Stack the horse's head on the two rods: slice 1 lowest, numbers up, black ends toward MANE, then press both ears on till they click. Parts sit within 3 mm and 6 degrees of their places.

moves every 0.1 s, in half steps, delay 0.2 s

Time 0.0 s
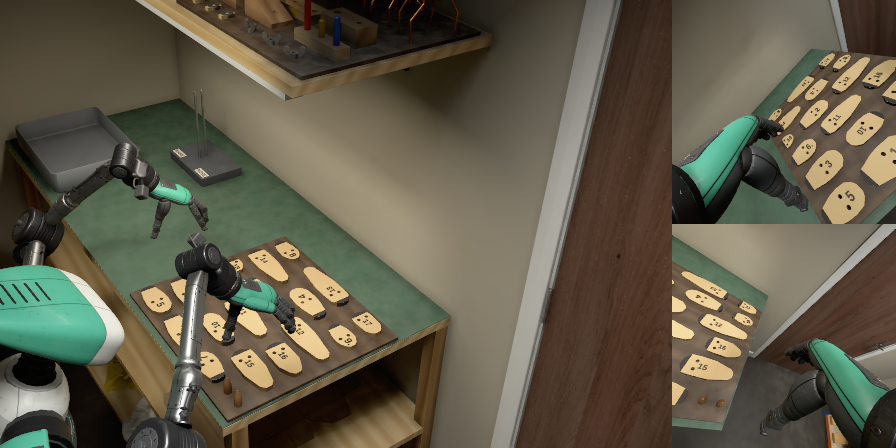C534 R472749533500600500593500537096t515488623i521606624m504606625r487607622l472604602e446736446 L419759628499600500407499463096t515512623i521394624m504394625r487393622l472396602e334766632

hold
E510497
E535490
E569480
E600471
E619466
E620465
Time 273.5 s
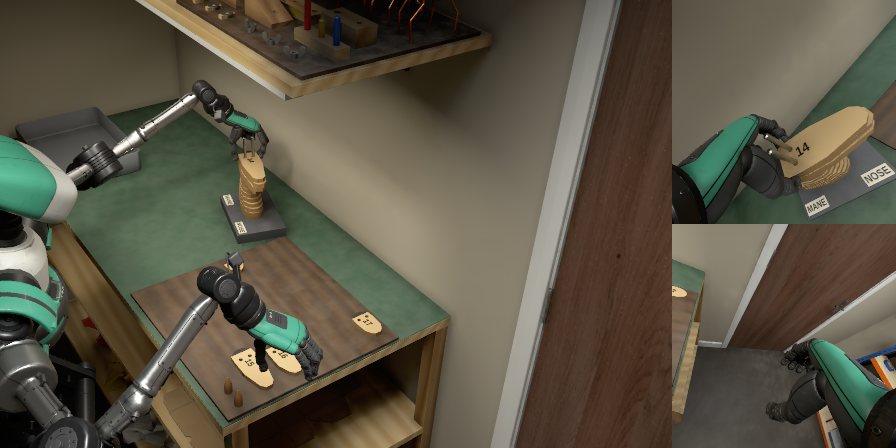C534 R488742501501600500600499505061t515509624i521585626m504585625r488586622l472588609e412739448 L451761725502600500405502469052t516489624i524421625m506423626r490457556l478458551e361745679

L499466499t500509500i500489500m500488500r500501503l500501503
L506460476500498500500r500502506l501502506
L512464449501496501500t500503500r500500504
L518470421501496501500r500500502l500500502
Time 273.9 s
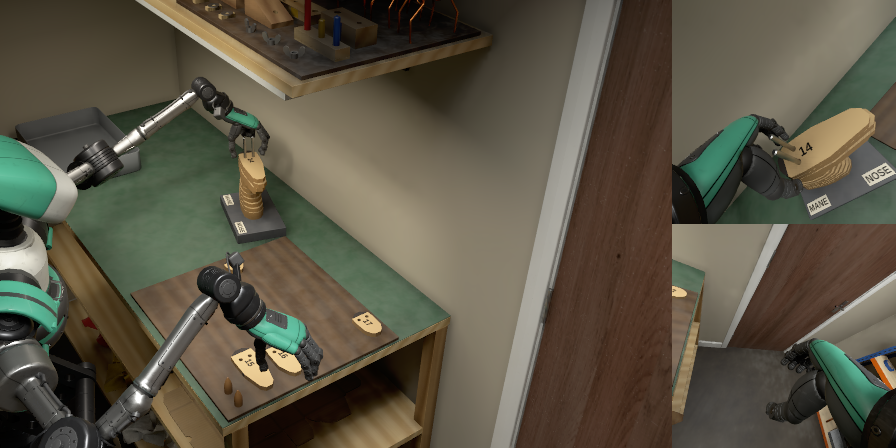C534 R488742501501600500600499505061t515509624i521585626m504585625r488586622l472588609e412739448 L451758725502600500405502469066t515495625i524413626m506414626r490458558l478460553e361744679

L521478403500494500500r500500502l500500502
L525486393499494499500r500500502
L523492391500494500500r500500502
L522498390500496500500r500500502l501500501e510508495
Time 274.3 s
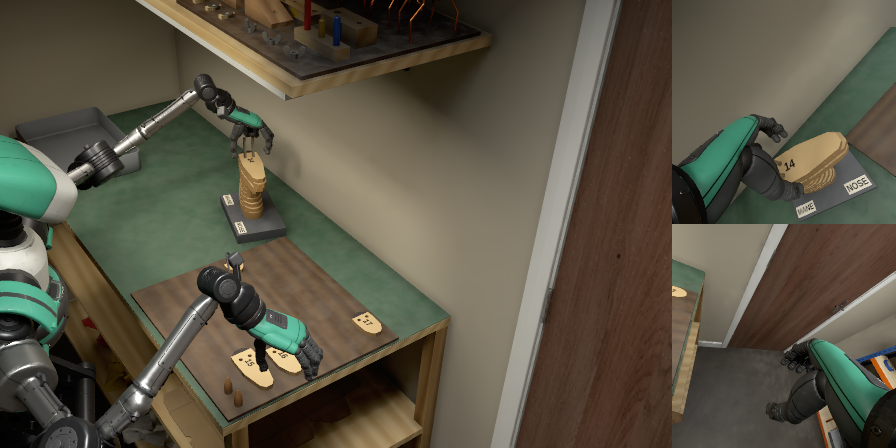C534 R488742501501600500600499505061t515509624i521585626m504585625r488586622l472588609e412739448 L454752710501600501406502466074t515498625i524409625m506409626r490459563l478460557e362745679

L519502390500496500500
L518508392497494500500r500501501
L515514392497494500500r500501501
L512522392500496500500
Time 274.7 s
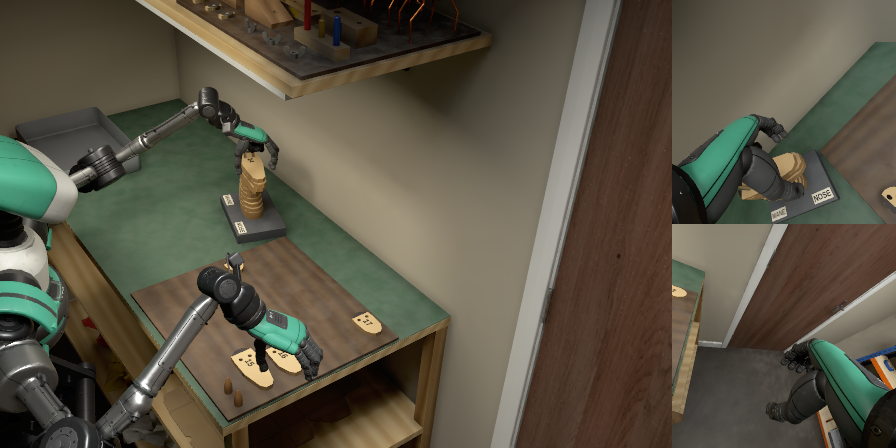C534 R488742501501600500600499505061t515509624i521585626m504585625r488586622l472588609e413739448 L459751688502600502408502462074t515498625i524409625m506409626r490459565l479461559e363747678

L511526393500496500500
L508530393499494501500
L507532395497494500500
L504536395500496500500
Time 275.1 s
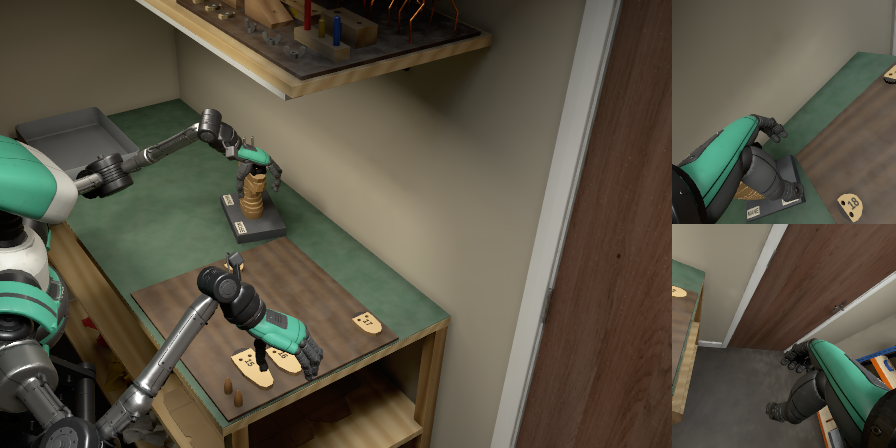C534 R488742501501600500600499505061t515509624i521585626m504585625r488586622l472588609e413739448 L462755665502600502409502458074t515498625i524409625m506409626r490460566l479461559e369751674

L502538397500496500500e533518473
L501540395500494500500e534518469
L500540397500494500500e537520463
L498542398499494501500e538522459
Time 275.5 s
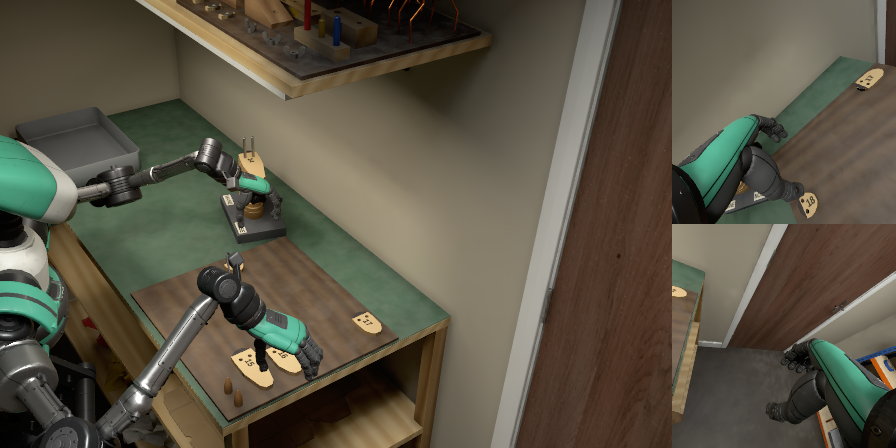C534 R488742501501600500600499505061t515509624i521585626m504585625r488586622l472588609e413739448 L464763643502600501411502455074t515498625i524409625m506409626r490460566l479461559e376756669

L498542398
L495542398500496500500
L493542398500494500500
L491544397499494499500
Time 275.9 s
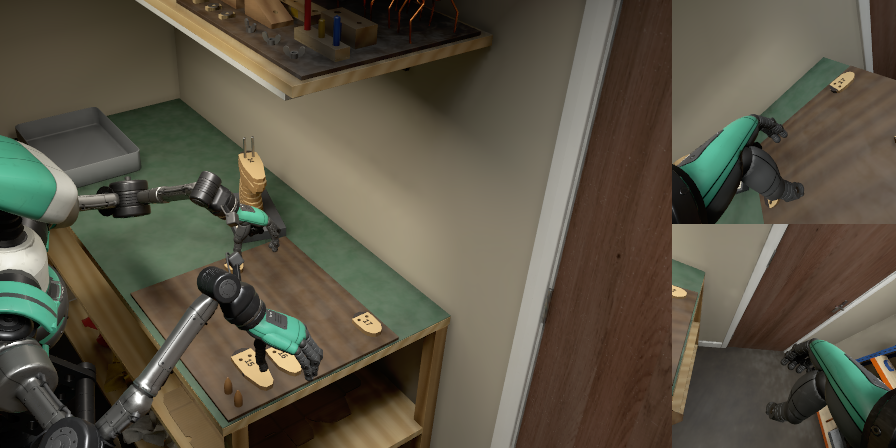C534 R488742501501600500600499505061t515509624i521585626m504585625r488586622l472588609e413739448 L464772622501600501413502451074t515498625i524409625m506409626r490460566l479461559e384760661

L491544397500494500500
L490544399500494500500
L490544401e528516436
L487546404499496501500e523512440
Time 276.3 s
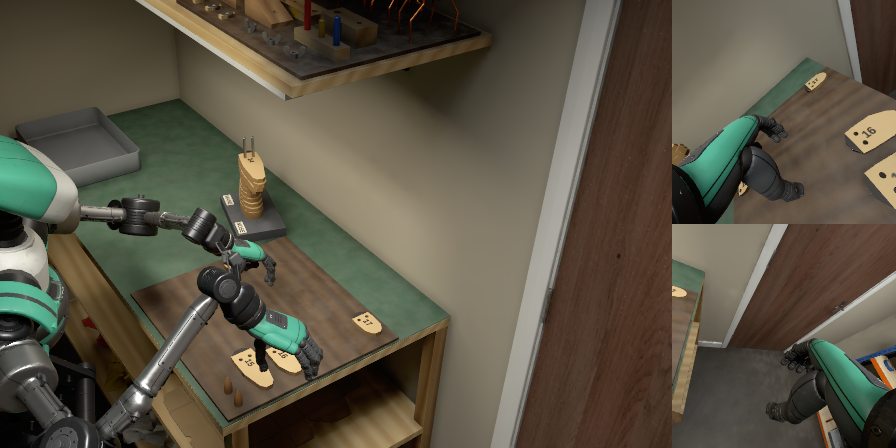C534 R488742501501600500600499505061t515509624i521585626m504585625r488586622l472588609e413739448 L463781600502600501415502447074t515498625i524409625m506409626r490460566l479461559e391765649

L489546411499494501500e525496449
L491542430e521486465
L494536451499498499500e516484479
L495526473499498499500e509488490
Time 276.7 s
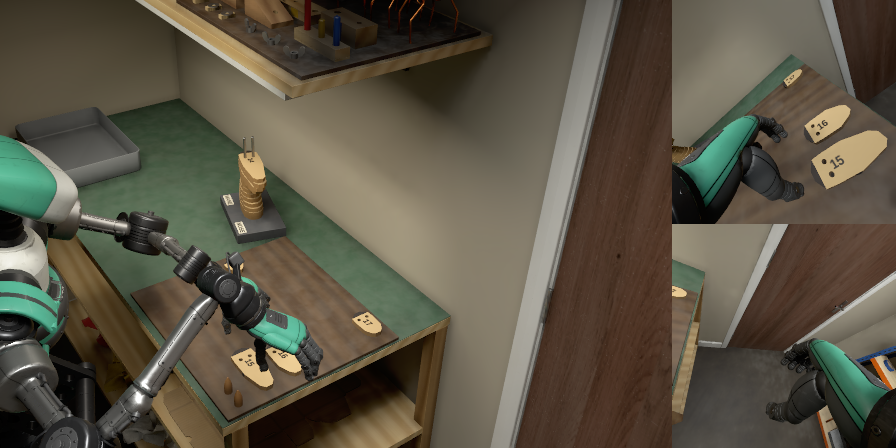C534 R488742501501600500600499505061t515509624i521585626m504585625r488586622l472588609e413739448 L460790580501600501417501444074t515498625i524409625m506409626r490460566l479461559e397767636

L498518487e506490497
L498510496e504490501
Le504488504
hold
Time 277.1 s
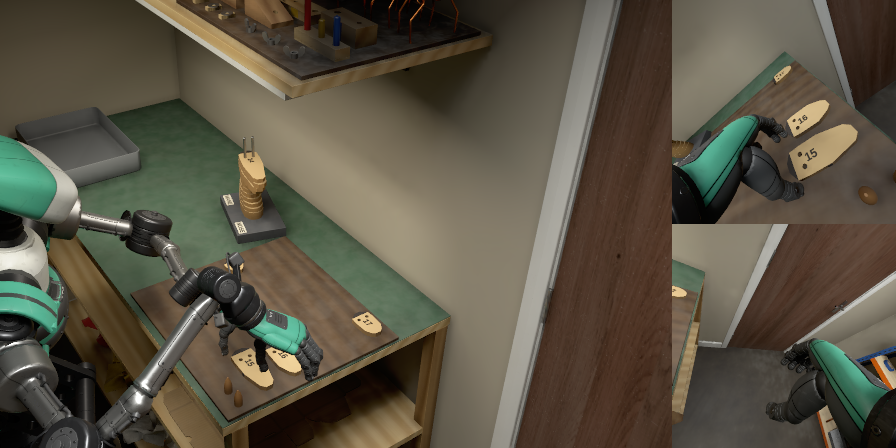C534 R488742501501600500600499505061t515509624i521585626m504585625r488586622l472588609e413739448 L460797573502600501418502443074t515498625i524409625m506409626r490460566l479461559e400765633

Le504486504
hold
hold
hold
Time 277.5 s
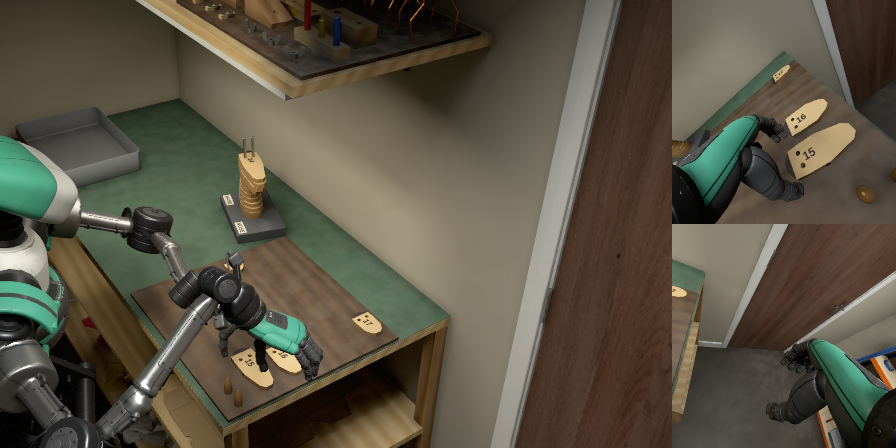C534 R488742501501600500600499505061t515509624i521585626m504585625r488586622l472588609e413739448 L460797573502600501418502443074t515498625i524409625m506409626r490460566l479461559e400762634

hold
hold
hold
L500500503
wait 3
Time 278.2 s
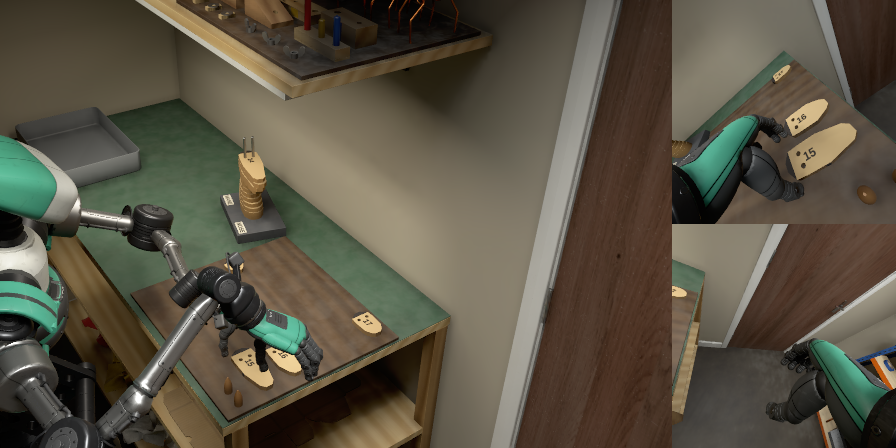C534 R488742501501600500600499505061t515509624i521585626m504585625r488586622l472588609e413739448 L460797573501600501418502443074t515498625i524409625m506409626r490460566l479461559e400762634

L500512497t500496500i500505500m500505500
L500526497
L501532499t500496500i500505500m500505500
L501528501t499496500i500505500m500505500
L500524500t499496500i500505500m500505500
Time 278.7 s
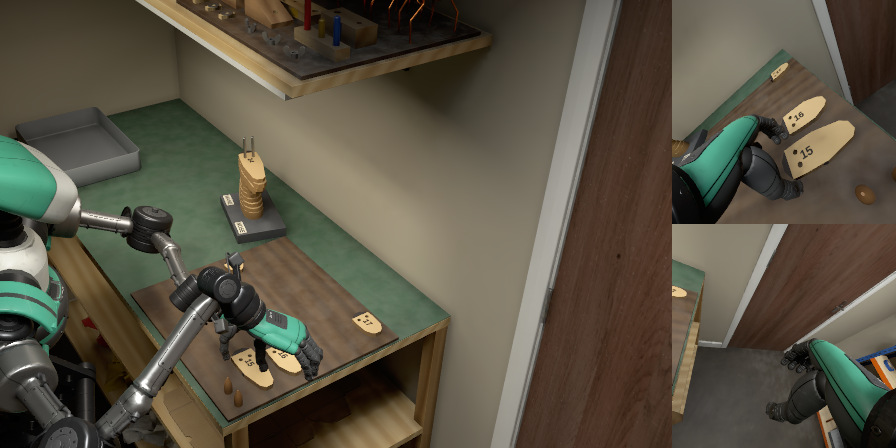C534 R488742501501600500600499505061t515509624i521585626m504585625r488586622l472588609e413739448 L460801573501600501418502443066t516495625i524414625m506414626r490460566l479461559e400763634

L500518500t500496500i500505500m500505500
L500510500t500496500i500505500m500505500
Lt500496500i500505500m500505500
Lt500496500i500505500m500506500
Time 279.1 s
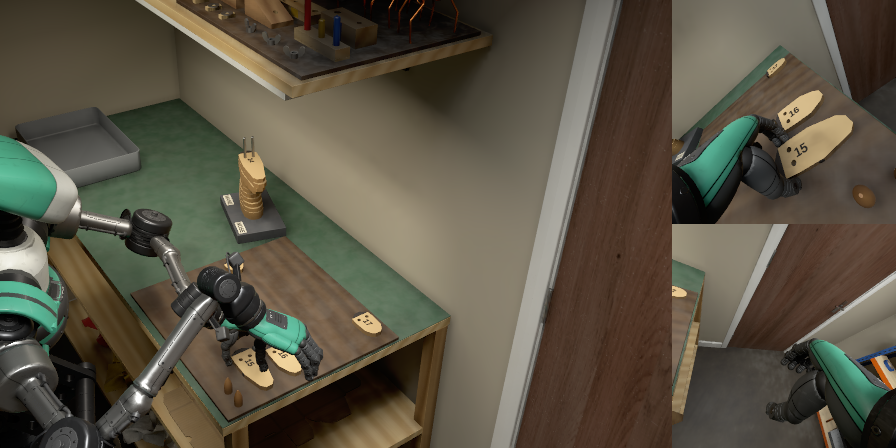C534 R488742501501600500600499505061t515509624i521585626m504585625r488586622l472588609e413739448 L460805573501600501418502443056t515490625i524420625m506420626r490460566l479461559e399765634

Lt500496500i500501500m500506500
Lt500499500i500501500m500501500
Lt500492499i499504499m500503498r500500499
Lt501484498i499508498m500507497r500500497l500500498
L499498499t501478497i499510498m500510497
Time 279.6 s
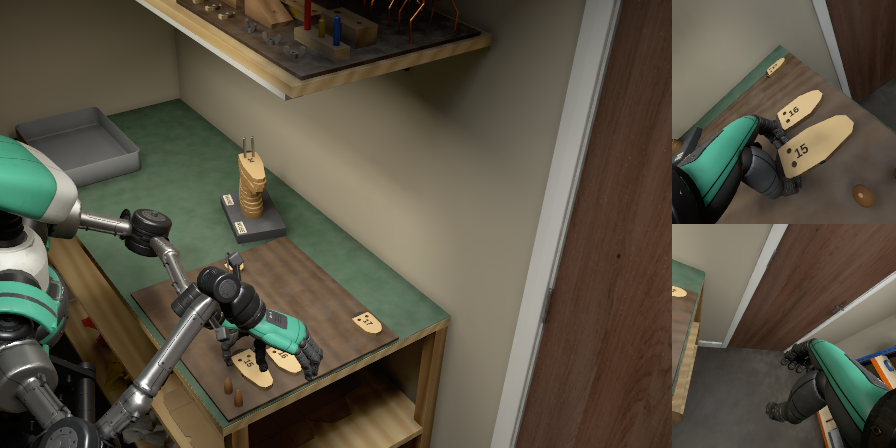C534 R488742501501600500600499505061t515509624i521585626m504585625r488586622l472588609e413739448 L460805573501600501418502443051t515490625i524423626m506425626r490460566l479461559e399765634

L500480500m500509498r500500497l501500497
L500458500t501478497i499511499m500510498r500500497
L500448500r500500497l501499498e513472501
L499452499r500500497l500500498e513464504
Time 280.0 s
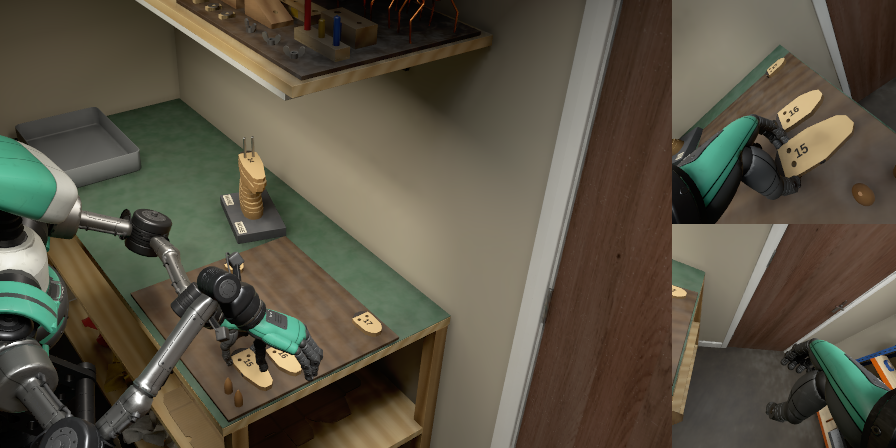C534 R488742501501600500600499505061t515509624i521585626m504585625r488586622l472588609e413739448 L460804573501600501418502443048t515488624i524424625m507425625r490460563l479461557e399765634

L500470500e509474502
Lr500499497l500500498
L499498501
hold
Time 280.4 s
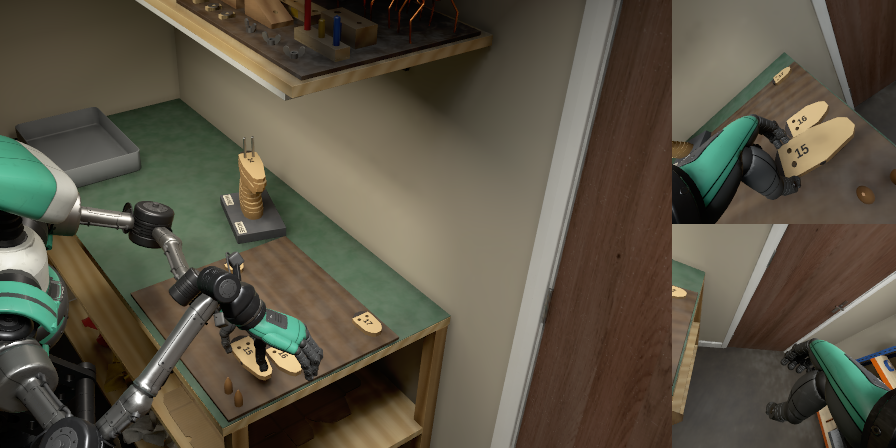C534 R488742501501600500600499505061t515509624i521585626m504585625r488586622l472588609e413739448 L460795573502600501418502443048t515488624i524424625m507426625r490460560l479460554e401759634

L499496501r500499498l500499498
L496488516e499482518
L495474536500502500500e496468540
L490464564500504500500r499499499l500499499e483468563
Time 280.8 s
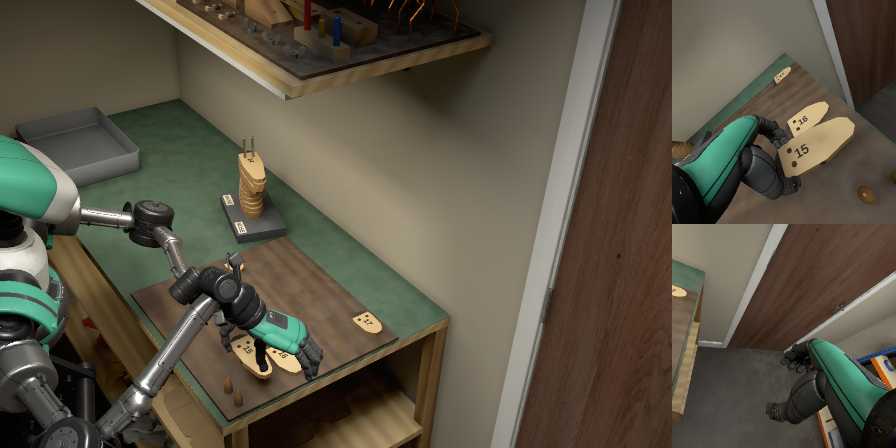C534 R488742501501600500600499505061t515509624i521585626m504585625r488586622l472588609e413739448 L460795573501600501418502443048t515488624i524424626m507426625r490459557l479460552e401759635

L484460586500506500500e468476579
L483458598500506500500e456480587
L482458603e447480584
L482458606500504500500e440480581
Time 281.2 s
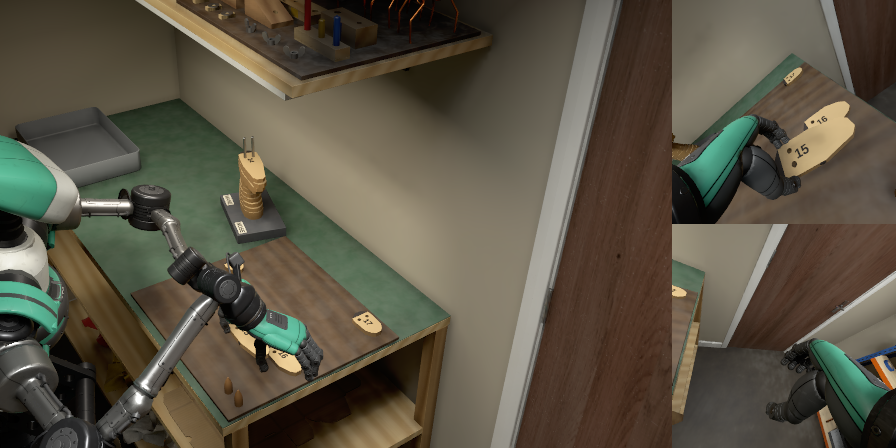C534 R488742501501600500600499505061t515509624i521585626m504585625r488586622l472588609e413739448 L458789585502600501417502445048t515488624i524424626m507426625r490458556l478458551e398753646

L482458606501506501500e434480578
L482462606501506501500e430480571
L483460604500506500500e427478566
L482460606500506500500e422476559
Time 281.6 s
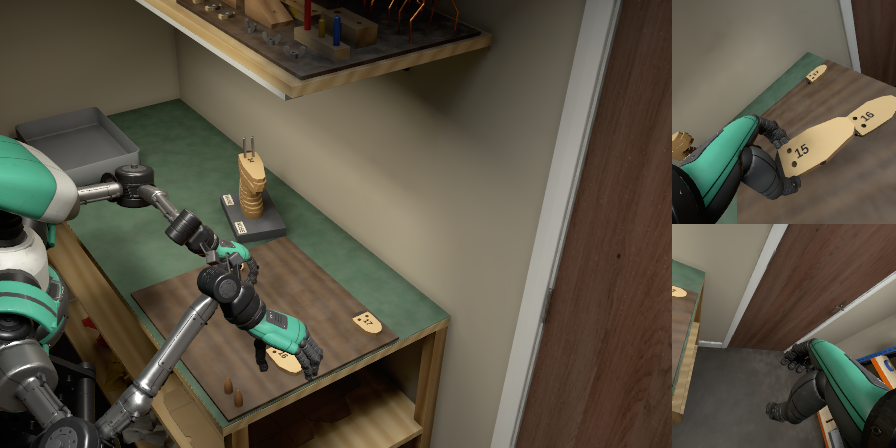C534 R488742501501600500600499505061t515509624i521585626m504585625r488586622l472588609e412739448 L454780607502600501415502448048t515488624i524424626m507426625r490458556l478458551e385749664

L482460606e422478550
L482458606500504500500e421476542
L481460604501506501500e425484535
L482460606501506501500
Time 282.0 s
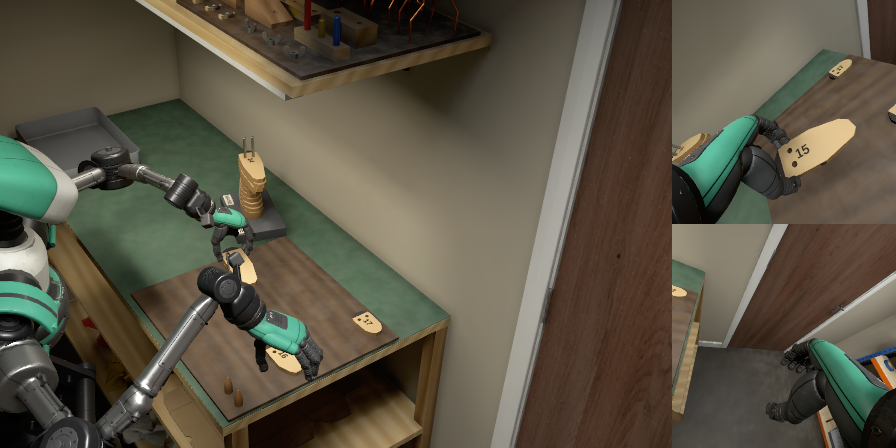C534 R488742501501600500600499505061t515509624i521585626m504585625r488586622l472588609e413739448 L450772629502600501413502451048t515488624i524424626m507426625r490458556l478458551e369744676

L483462604500504500500
L482460606500504500500
L481460604500506500500
L482460606500506500500t503478496m499510497r500499500
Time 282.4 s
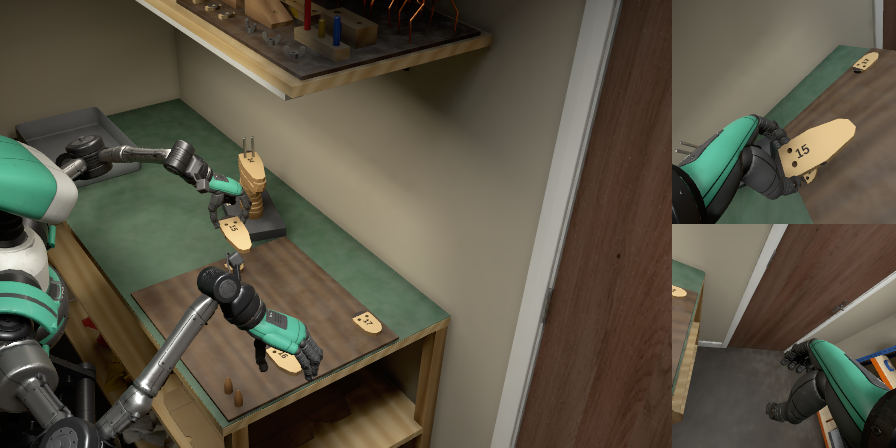C534 R488742501501600500600499505061t515509624i521585626m504585625r488586622l472588609e413739448 L446764650501600501411502455048t515488624i524424626m507426625r490458556l478458551e353741682

L482462606500504500500
L482460606501504499500
L483460604501506499500
L482460606
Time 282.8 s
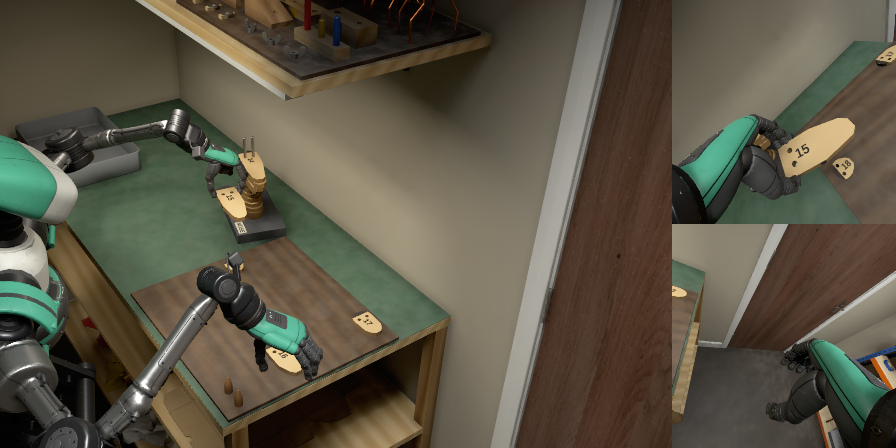C534 R488742501501600500600499505061t515509624i521585626m504585625r488586622l472588609e413739448 L442756672501600500409501458048t516488624i523424626m506426625r490457556l478458551e342738684

L482460606500504500500
L482462606501506501500t500478497i500511498
L482462603501506501500e508488500
L483464601500506500500
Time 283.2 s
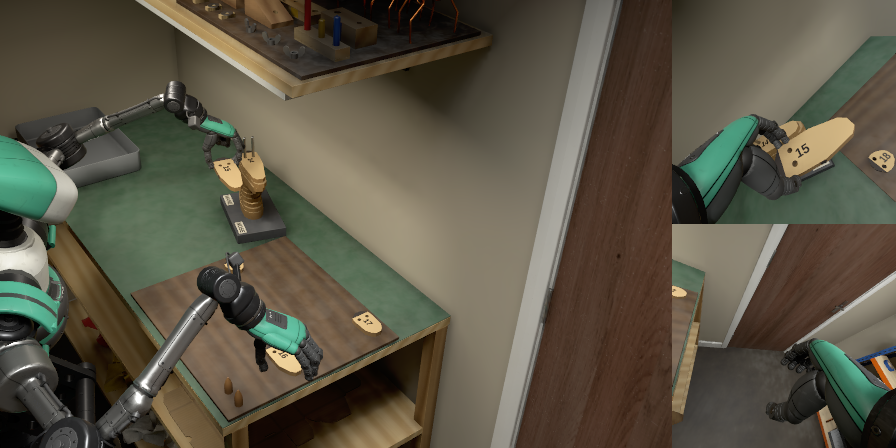C534 R488742501501600500600499505061t515509624i521585626m504585625r488586622l472588609e413739448 L438747694502600500408502462048t516488624i523424626m506426625r490457556l478458551e338736684

L483466598501504499500
L487478580501504499500
L490486558
L493496537501502501500
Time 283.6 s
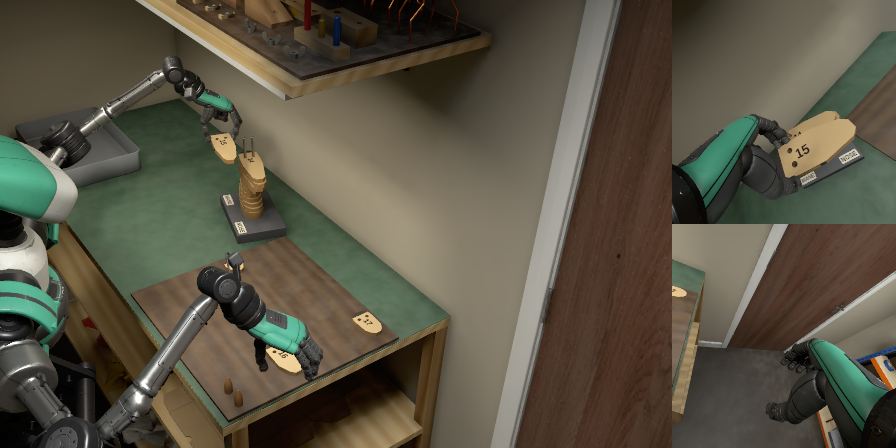C534 R488742501501600500600499505061t515509624i521585626m504585625r488586622l472588609e413739448 L434740716502600500406502466048t515488624i524424625m506426625r490457556l478458551e342734684

L495502523
L498502511
hold
hold
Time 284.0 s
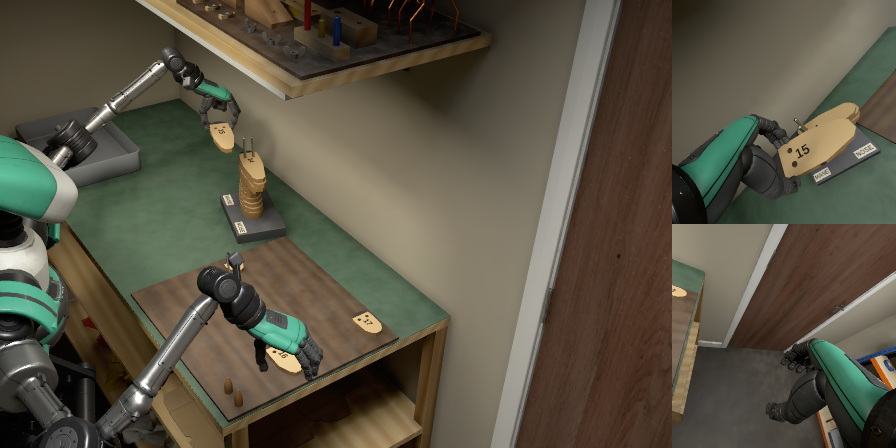C534 R488742501501600500600499505061t515509624i521585626m504585625r488586622l472588609e413739448 L432739725502600500405502468048t515488624i524424625m506426625r490457556l478458551e345733683

hold
hold
L518500498
L538502497
L556502495
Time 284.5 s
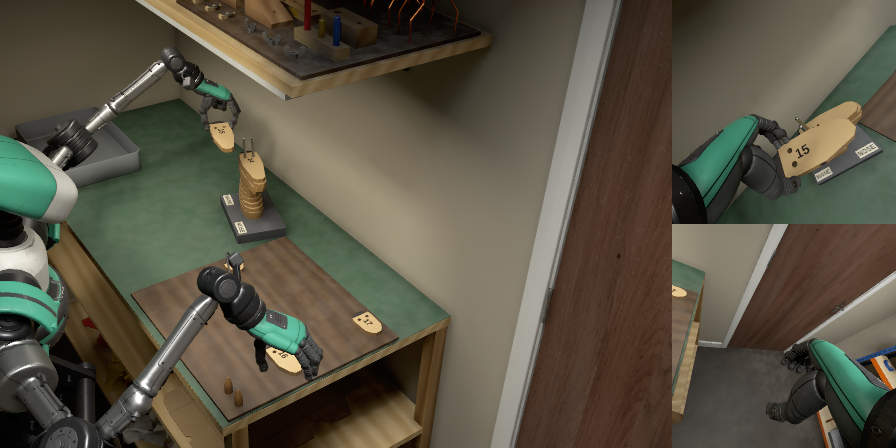C534 R488742501501600500600499505061t515509624i521585626m504585625r488586622l472588609e413739448 L432739725502600501405502467048t515488624i524424625m506426625r490457556l478458551e345733683

L562504494t503478497i499510498m499509498
L563504493
L556504495
L538506497
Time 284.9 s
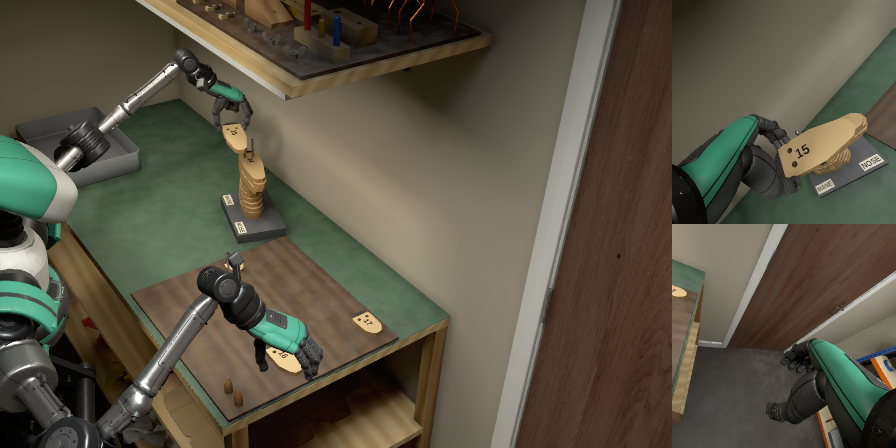C534 R488742501501600500600499505061t515509624i521585626m504585625r488586622l472588609e413739448 L443740725502600500405502467048t515488624i524424625m506426625r490457556l478458551e355732681

L520510499
L507514498
L501516499
hold
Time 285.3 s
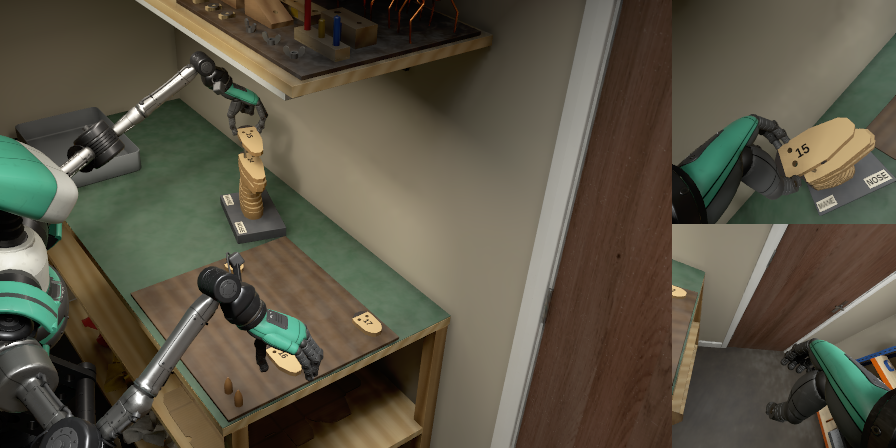C534 R488742501501600500600499505061t515509624i521585626m504585625r488586622l472588609e413739448 L451741724501600501405502467048t516488624i524424625m506425625r490457556l478458551e363731679

hold
L500498500
Lt500478497
hold
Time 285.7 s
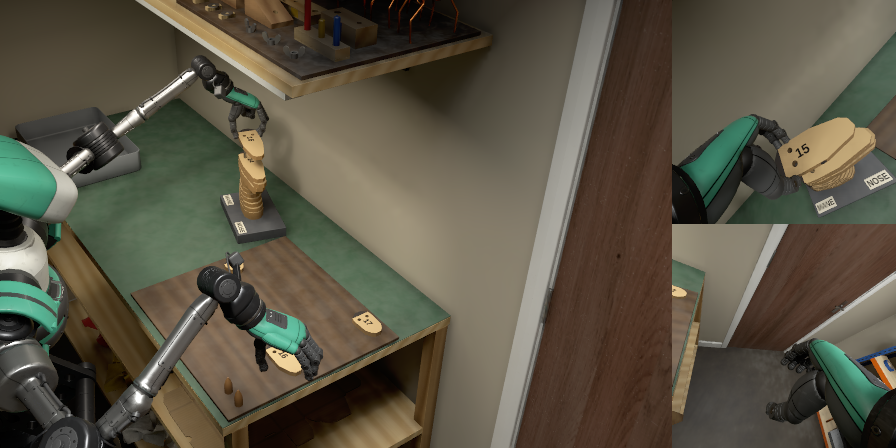C534 R488742501501600500600499505061t515509624i521585626m504585625r488586622l472588609e413739448 L452744724502600501405502467048t516488624i524424625m506425625r490457556l478458551e363732679

hold
L500510500500502500500m500511497
L500528500
L499544501
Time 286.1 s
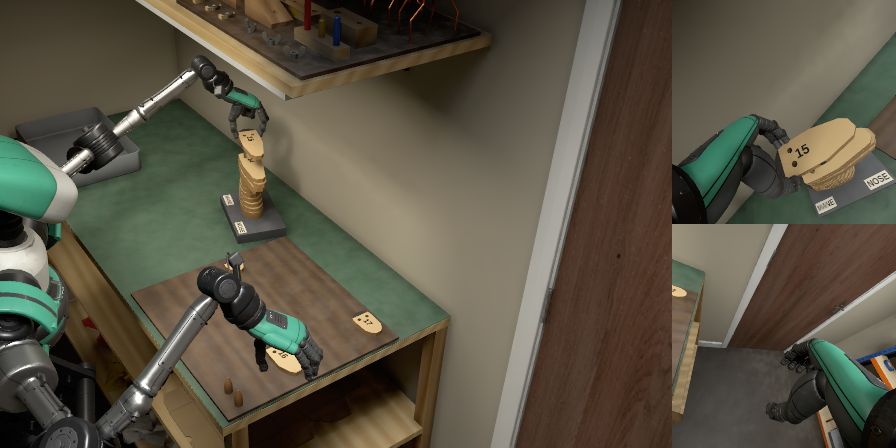C534 R488742501501600500600499505061t515509624i521585626m504585625r488586622l472588609e413739448 L452744724502600501405502468048t515488624i524424625m506425625r490457556l478458551e363732679

L499552501
L500550500500502500500
L500542500
L499526501
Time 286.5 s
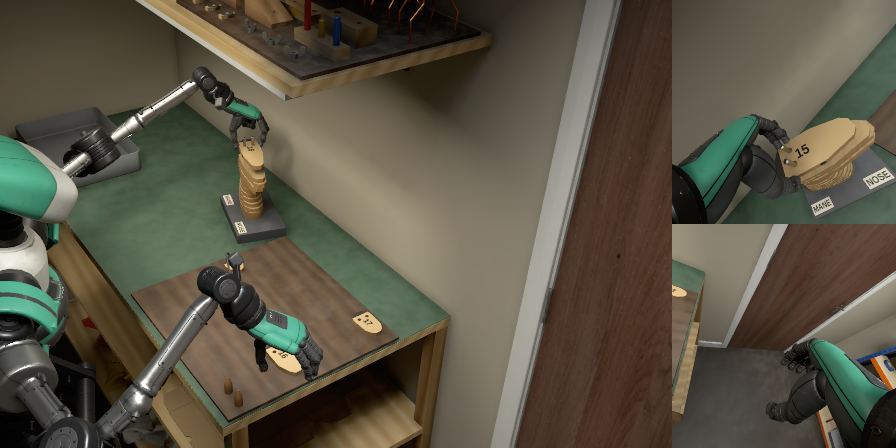C534 R488742501501600500600499505061t515509624i521585626m504585625r488586622l472588609e413739448 L452753724501600501405502468048t515488624i524424625m506425625r490457556l478458551e360736680

L499512501
L499502499
hold
hold
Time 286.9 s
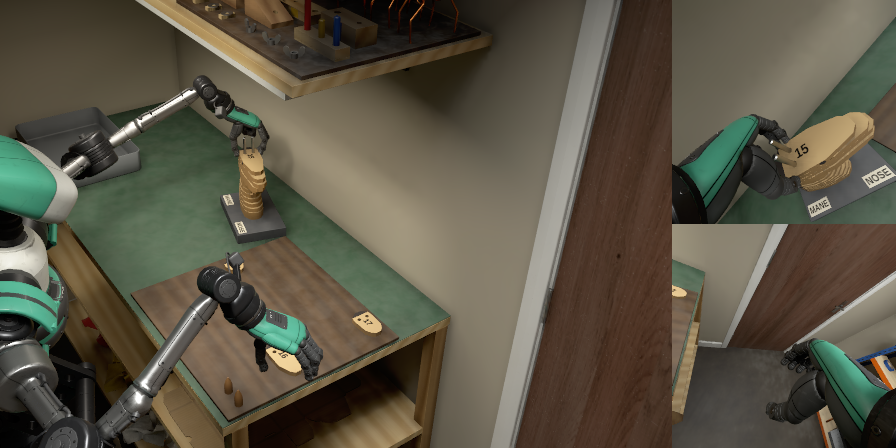C534 R488742501501600500600499505061t515509624i521585626m504585625r488586622l472588609e413739448 L452758724502600501405502469048t515488624i524424625m506426625r490457556l478458551e358738681

Lt501489499i499505499m500505499
L500502500t499500500i500501500m500501500
Lt500501500i500499500m500499500
Lt500501500i500498500m500498500
Lt500501500i500497500m500498500
L499496501t500502500i500497500m500497500
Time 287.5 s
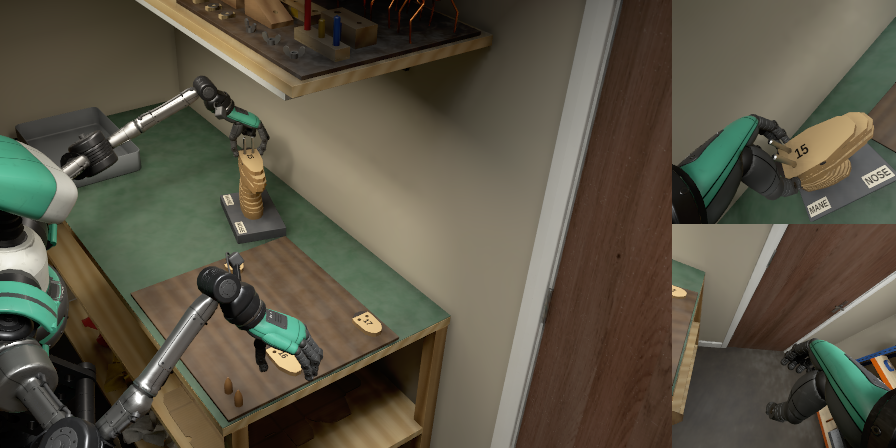C534 R488742501501600500600499505061t515509624i521585626m504585625r488586622l472588609e413739448 L452758724502600501405502469052t514490624i524423625m506424626r490457556l478458551e358738681

L497482503t500507500i500491500m500490500r500502504l500501503
L499468501t501508500i500489500m500487500r500501503
L505466480500498500500t501504500r500502507l501502506
L512470451500496500500r500501505l501501503
L519480423500496500500r500500504
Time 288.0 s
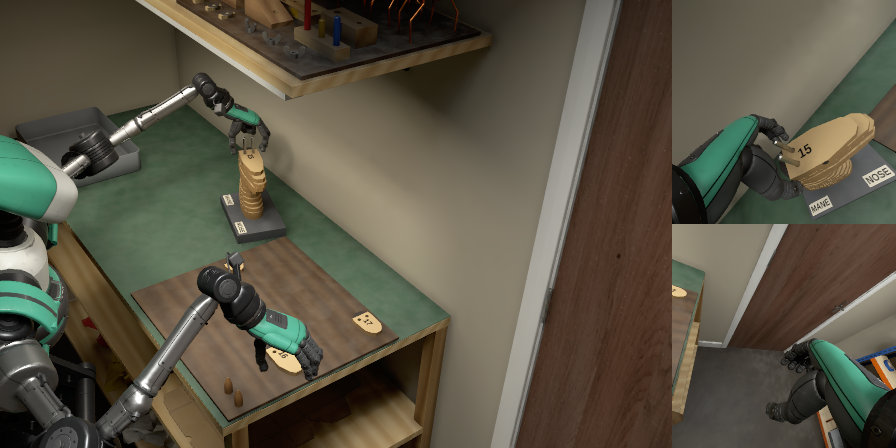C534 R488742501501600500600499505061t515509624i521585626m504585625r488586622l472588609e413739448 L451755725501600501405502469067t515496624i524414625m506414626r490458559l478459553e359737680

L523488404500496500500r500500502l500500502
L526496394499494499500r500500502
L528498393499494499500e504502498
L528504393499494501500r500500502l501500502
